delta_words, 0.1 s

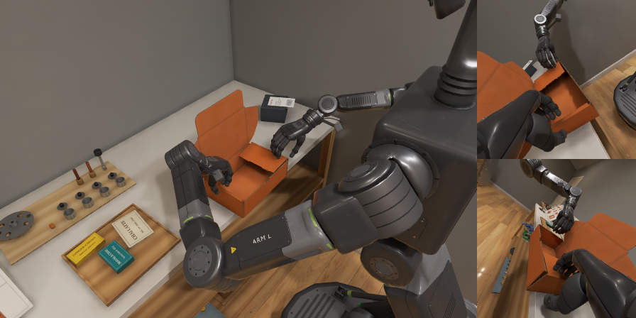R 134 738 892, -35 93 -12, -82 -37 -44, 51, tips 15 14 125, 21 80 125, 4 81 125, -12 81 122, -27 82 109. L -86 711 714, 2 100 3, -61 4 -79, 28, tips 15 -25 124, 21 -68 125, 4 -68 125, -13 -69 121, -27 -71 109. Base. Camera 1639, -3 64 76, 100 5 0

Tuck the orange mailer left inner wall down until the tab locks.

R right 4 down 19 away 2 tipright 3 close 15t501500499m499488501r500500500l500501500 L left 7 down 9 near 4 tipaway 0 open 1t501500499i500499500m500500500r500500500l500500500 B500500500
